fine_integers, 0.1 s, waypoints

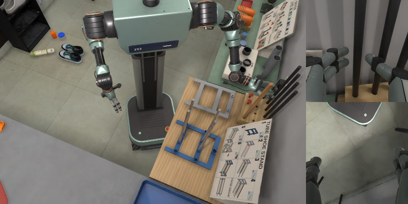R 133 -261 58, 0 1 -100, 87 49 1, 126, tips 0 -75 146, 12 74 147, -12 74 147. L 281 674 166, 64 77 0, 77 -64 0, 29, tips 0 23 146, 12 -23 147, -12 -22 146. Base. Camera 858 -111 1334, -47 7 -88, 15 99 0
13343,-26095,5823,-15814,-27143,-96,12610,0,-7492,14557,1151,7368,14672,-1151,7368,14672,28092,67365,16581,-17047,-7927,-16989,2860,0,2349,14564,1152,-2252,14690,-1151,-2189,14618,0,0,0

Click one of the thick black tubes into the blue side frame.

13337,-26119,5810,-15730,-27305,-167,12610,0,-7487,14559,1152,7360,14675,-1151,7360,14675,28330,67517,16571,-17056,-7941,-16971,2755,0,2209,14478,1151,-2258,14685,-1152,-2195,14613,106,15,-11
